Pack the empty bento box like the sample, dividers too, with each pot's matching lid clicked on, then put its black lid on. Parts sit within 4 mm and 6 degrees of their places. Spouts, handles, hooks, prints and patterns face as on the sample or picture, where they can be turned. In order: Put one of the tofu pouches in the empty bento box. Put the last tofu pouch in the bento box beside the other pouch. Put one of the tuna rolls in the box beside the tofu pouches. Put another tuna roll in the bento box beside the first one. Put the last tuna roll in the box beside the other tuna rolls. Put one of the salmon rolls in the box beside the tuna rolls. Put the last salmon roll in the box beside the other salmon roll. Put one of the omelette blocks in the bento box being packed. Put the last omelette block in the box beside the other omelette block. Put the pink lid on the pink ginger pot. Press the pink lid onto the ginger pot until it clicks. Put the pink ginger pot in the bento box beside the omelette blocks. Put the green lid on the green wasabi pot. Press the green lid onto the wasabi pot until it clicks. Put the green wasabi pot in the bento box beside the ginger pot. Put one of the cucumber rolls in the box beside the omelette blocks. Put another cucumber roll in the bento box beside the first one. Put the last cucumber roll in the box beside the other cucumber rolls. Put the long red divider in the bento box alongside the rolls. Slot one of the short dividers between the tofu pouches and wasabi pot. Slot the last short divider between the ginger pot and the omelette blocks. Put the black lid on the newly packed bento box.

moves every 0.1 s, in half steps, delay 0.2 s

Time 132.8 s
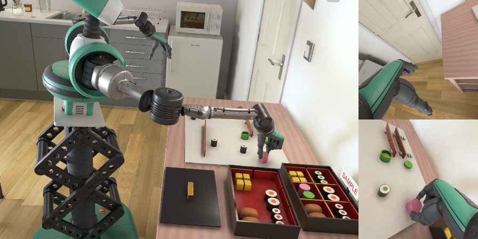C525 R594658529501600501571499570019t515522625i515567626m507544573r490540564l479539558e498600488 L482618691501600501413501451096t515512623i521394624m504394625r487393622l472396602e378585702

R500474500m500500497r500500497l501501498e501484497
R501476502m500500497r500500497l500500498
R500484500
R498494501i502489497m500500497r500501497l500500498
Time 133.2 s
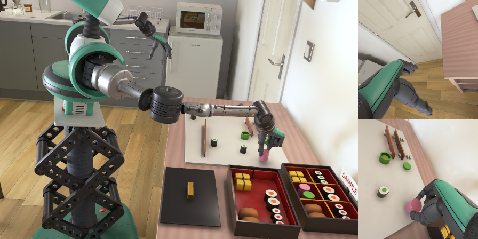C525 R594655529501600501571499570018t515523625i515568626m507544569r490540561l479540555e498598487 L482618691501600501413501451096t515512623i521394624m504394625r487393622l472396602e378585702

hold
Rm500500497r500501498l500501498
hold
R500496500i501490498m500501498r500501499l500501498
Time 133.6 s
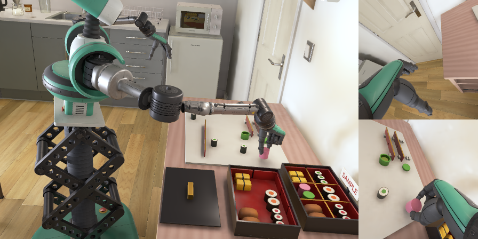C525 R594653529501600501571499570018t515522625i515567626m507544565r490541558l478540553e498597487 L482618691501600501413501451096t515512623i521394624m504394625r487393622l472396602e378585702

R500484500
R497472495
R487466471500498500500m500500499r499501499l500501500
R473470442501496502500
R460478419501494502500
